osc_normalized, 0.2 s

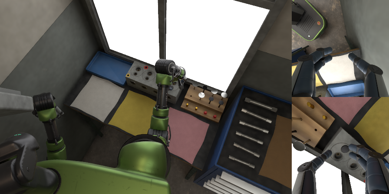R 569 -383 145, 2 5 -100, -26 97 4, 42, tips 0 -30 146, 12 29 147, -12 29 147. L 469 268 164, 0 0 -100, 76 64 0, 40, tips 0 29 146, 12 -28 147, -12 -28 147. Base. Camera -28 -263 1247, 44 4 -90, -6 -100 -7

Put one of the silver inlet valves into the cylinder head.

[-0.070, -0.185, 0.019, -0.020, 0.006, 0.001, 0.33, 0.000, 0.000, 0.000, 0.000, 0.000, 0.000, 0.000, 0.000, 0.000, 0.000, 0.000, 0.000, 0.000, 0.000, 0.000, 0.37, 0.000, 0.000, 0.000, 0.000, 0.000, 0.000, 0.000, 0.000, 0.000, 0.000, 0.000, 0.000]
